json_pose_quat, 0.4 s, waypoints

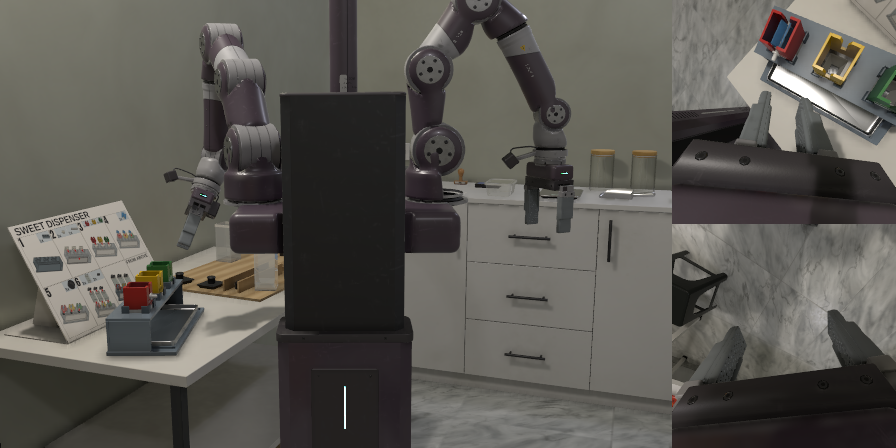R 54 -417 298, 0 0 -100, 92 40 0, 94. L 221 377 225, -46 29 -84, 87 31 -37, 30. Base. Camera -1496 -21 592, 98 3 -19, 2 -100 -1
{"right": {"position": [0.054, -0.417, 0.298], "rotation": [0.001, -0.548, -0.836, 0.000], "gripper": 0.094}, "left": {"position": [0.221, 0.377, 0.225], "rotation": [0.283, -0.586, -0.758, 0.026], "gripper": 0.030}, "base": [0.000, 0.000, 0.000]}

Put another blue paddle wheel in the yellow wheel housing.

{"left": {"position": [0.301, 0.350, 0.259], "rotation": [0.161, -0.441, -0.882, 0.032]}}
